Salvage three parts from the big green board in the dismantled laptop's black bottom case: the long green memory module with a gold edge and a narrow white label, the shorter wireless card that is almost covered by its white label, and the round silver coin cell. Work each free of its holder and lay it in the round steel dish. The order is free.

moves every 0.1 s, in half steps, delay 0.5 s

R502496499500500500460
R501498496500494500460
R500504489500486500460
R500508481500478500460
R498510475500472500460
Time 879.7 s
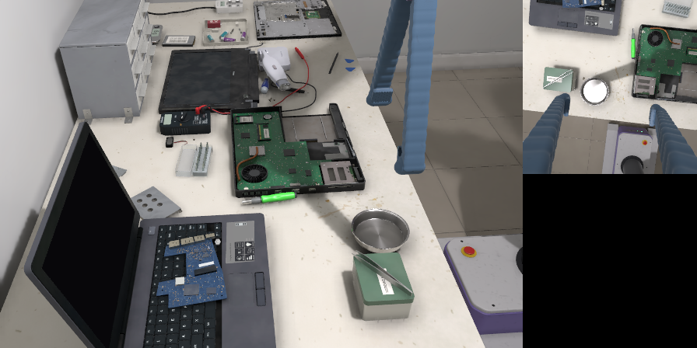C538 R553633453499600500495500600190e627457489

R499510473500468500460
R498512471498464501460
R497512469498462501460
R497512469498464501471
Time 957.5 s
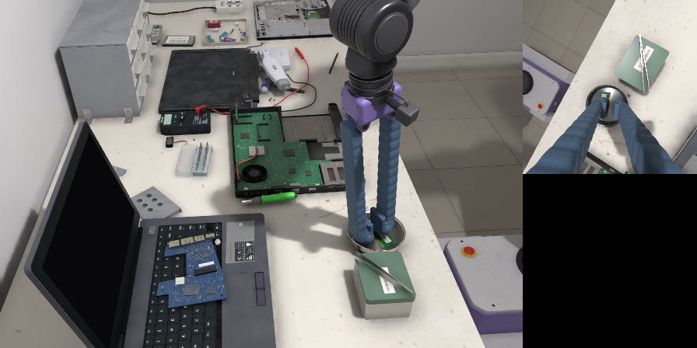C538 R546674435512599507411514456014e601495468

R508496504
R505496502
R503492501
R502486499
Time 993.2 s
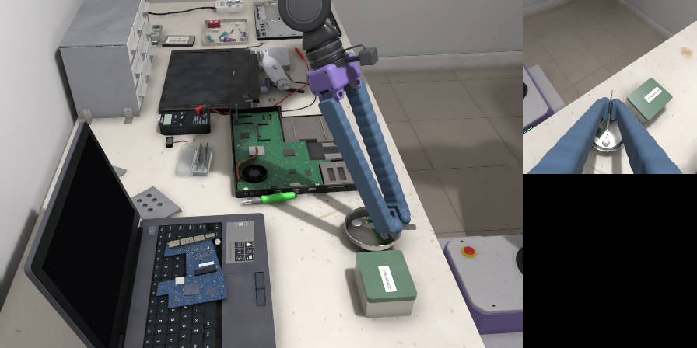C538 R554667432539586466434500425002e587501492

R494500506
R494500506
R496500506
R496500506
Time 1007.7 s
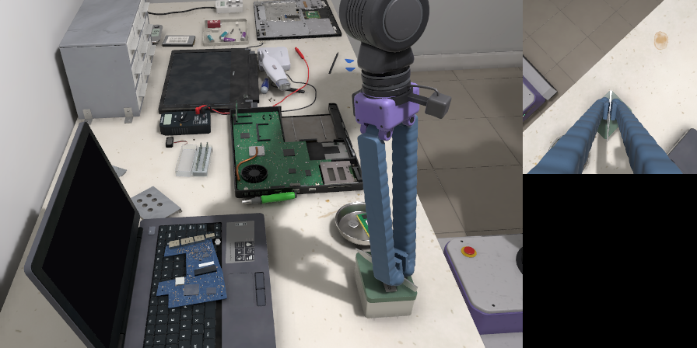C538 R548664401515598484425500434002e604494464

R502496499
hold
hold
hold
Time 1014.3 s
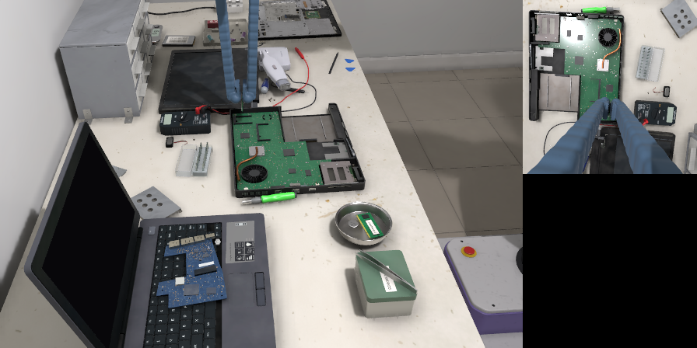C538 R484657533499600500400499506002e581502531

R553494417499534498500
R553494417499534498500
R553492417497534499500
R554494419497534497500
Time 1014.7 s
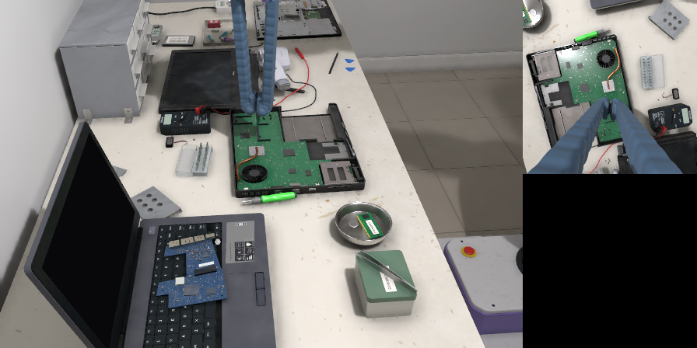C538 R495657515499600501405499532002e586493521

R554494419497534497500
R553494417499534498500
R552494418499534498500
R554492419499534498500
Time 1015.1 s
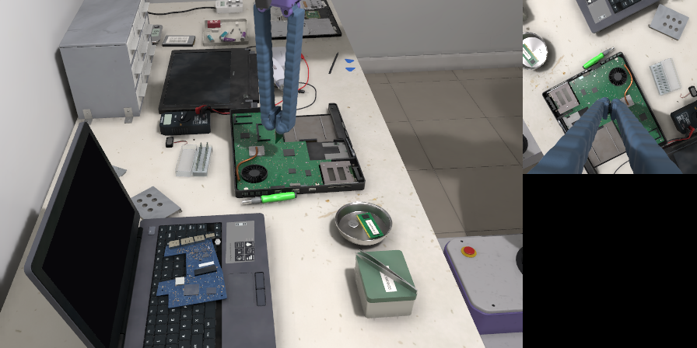C538 R506657497499600501417498556002e592486510

R554494419497534499500
R553494417497536499500
R552494420497534499500
R545496431497534499500
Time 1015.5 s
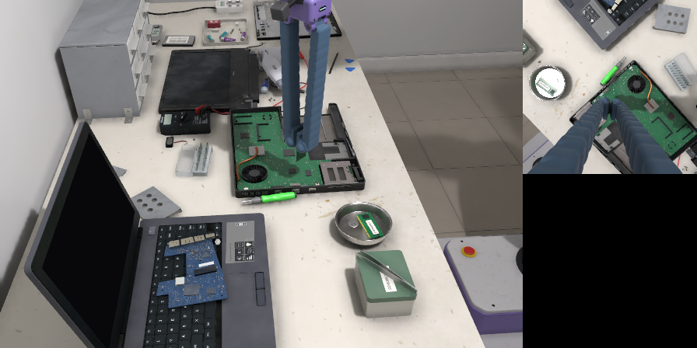C538 R517656479500600501434499576002e598482499

R539500442497532499500
R533508450497524499500
R529518456499514498500
R520528472
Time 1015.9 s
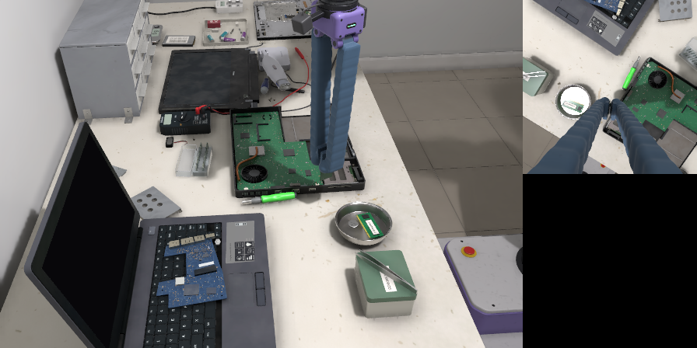C538 R529656461499600501457499590002e604478489

R507532491
R501518502
hold
hold
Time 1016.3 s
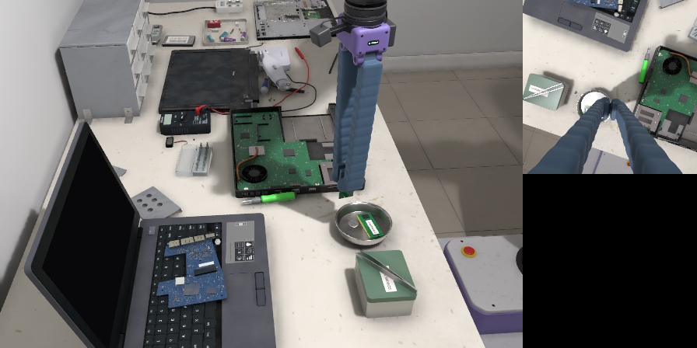C538 R536658449500600501474499596002e607479482

R502498499
R504502499
R504504499
R503506501
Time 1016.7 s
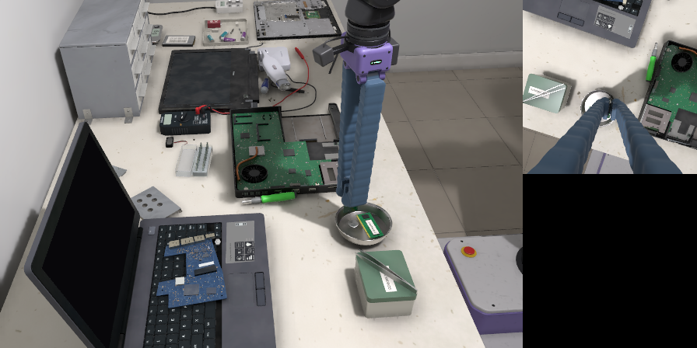C538 R537663448501600500474500597002e605481480

R503508501
R502508499
R504506499
R502506499
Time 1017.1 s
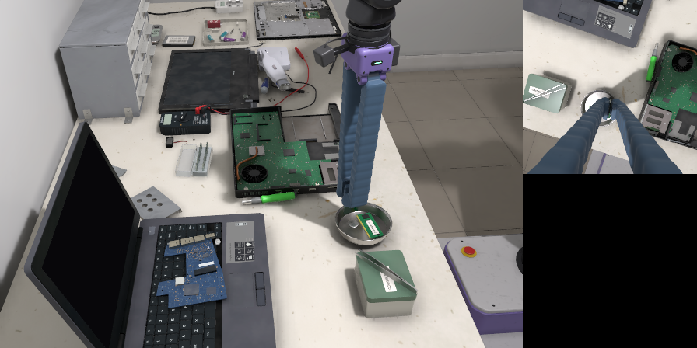C538 R537664448501600501474500597002e605482480

R502506499
R502504499
R502502499
R503500501
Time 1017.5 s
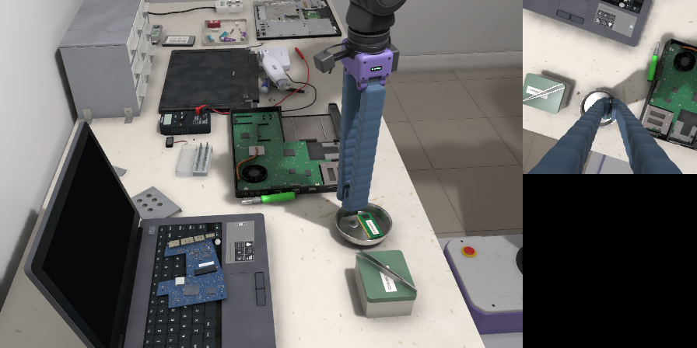C538 R537666448501600501474500597002e604483480

R502496499
hold
hold
hold
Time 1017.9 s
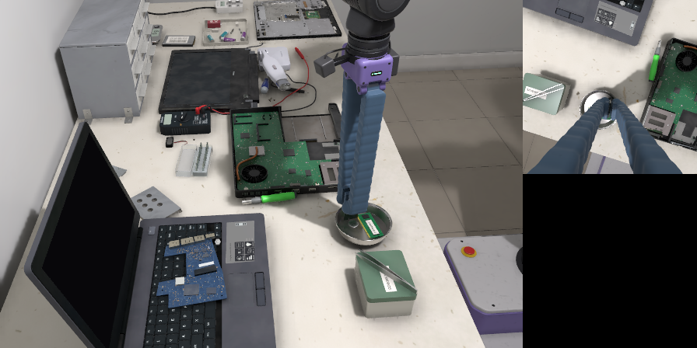C538 R537668448500600501474500597002e604484479

hold
hold
R503496501500500500510
R503496501498500501508
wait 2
R501498496
R504500486
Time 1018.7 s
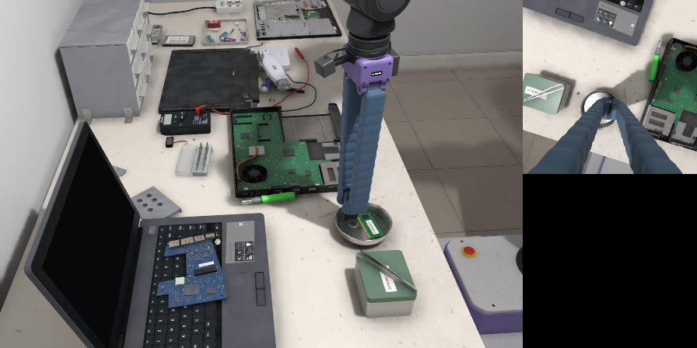C538 R537668447501600501474500597011e604484479

R509502478
R510508473
R510512473
R508508476
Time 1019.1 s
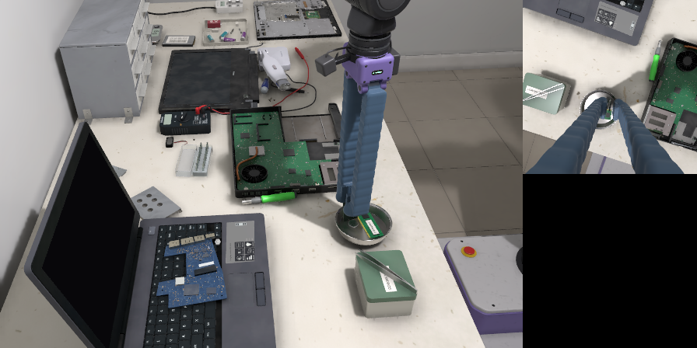C538 R537668447500600500474500597014e604484479

R507494478
R507470483
R505460490
R503474497500500500500
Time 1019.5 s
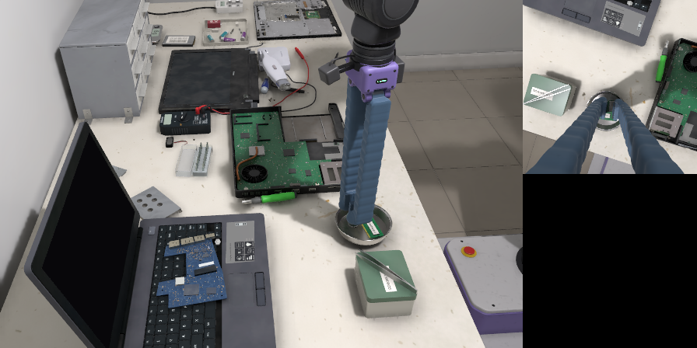C538 R539670442500600500474500597014e604486476

hold
hold
hold
R500476500500500500540
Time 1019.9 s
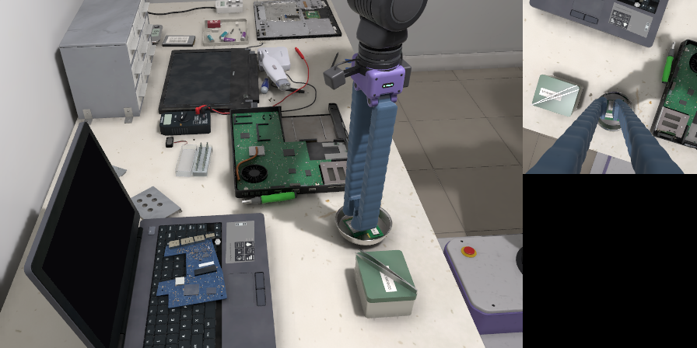C538 R540666438500600500474500597014e607483474

R500454500500500500540
R502432499500500500540
R503420501500500500540
R502416499500500500540
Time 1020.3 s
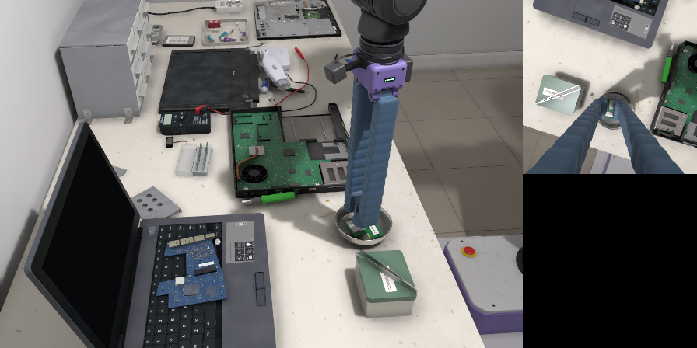C538 R540665438500600500474500597014e607483474

R503420501502500499540
R502436499502500499521
R499452498
R501474502
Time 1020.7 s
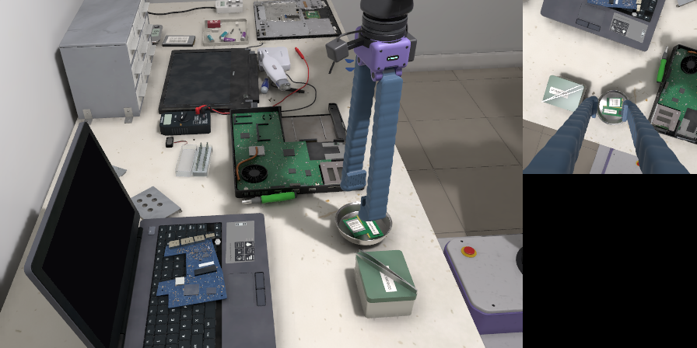C538 R540652438500600500474500597075e612476477

hold
hold
hold
R502496499
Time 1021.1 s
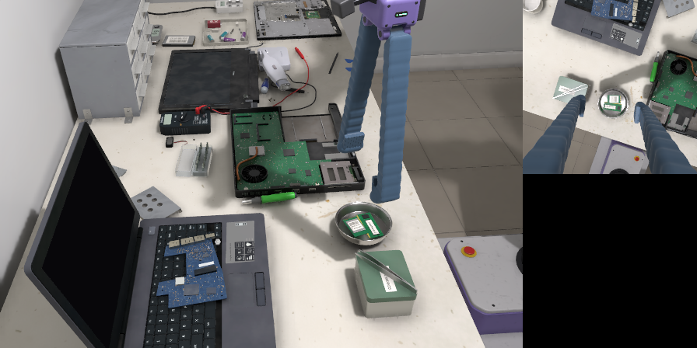C538 R540638438499600500474500597120e617470480

hold
hold
hold
hold
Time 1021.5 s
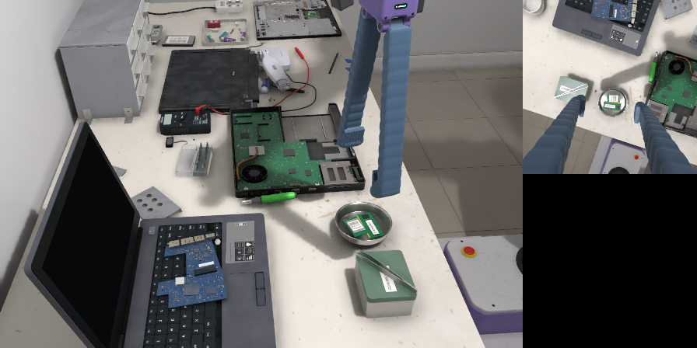C538 R540638438500600500474500597120e617469480

hold
hold
hold
hold
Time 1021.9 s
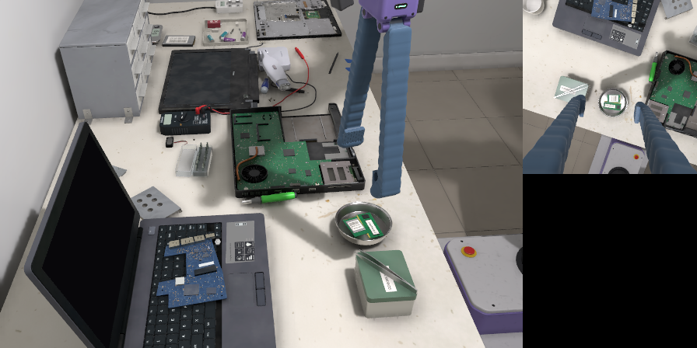C538 R540638438500600500474500597120e617470480

hold
hold
hold
hold
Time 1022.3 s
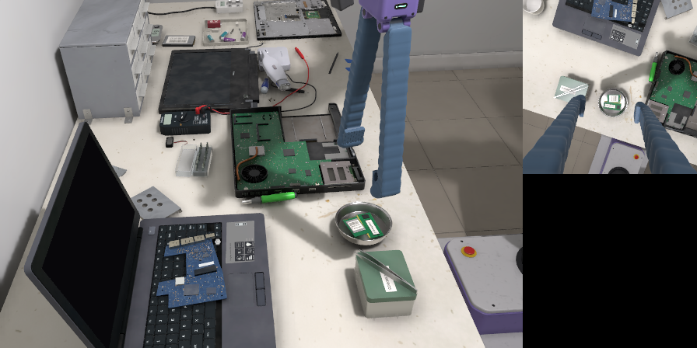C538 R540638438500600500474500597120e617470480

done
